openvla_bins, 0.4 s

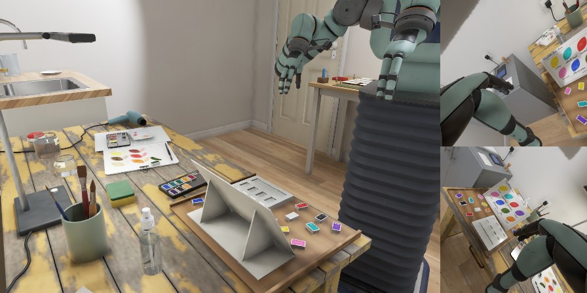R 222 -182 921, 0 93 37, -61 30 -74, 81, tips 13 -10 103, 18 89 104, 3 89 105. L 322 -106 566, 1 93 37, 60 -30 74, 81, tips 13 10 103, 18 -89 104, 3 -89 105. Base. Camera 1209, -1 -93 -37

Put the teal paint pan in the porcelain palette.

125 131 127 128 128 127 255 128 128 128 128 128 128 128 128 128 125 131 127 128 128 127 255 128 128 128 128 128 128 128 128 128 192 105 146
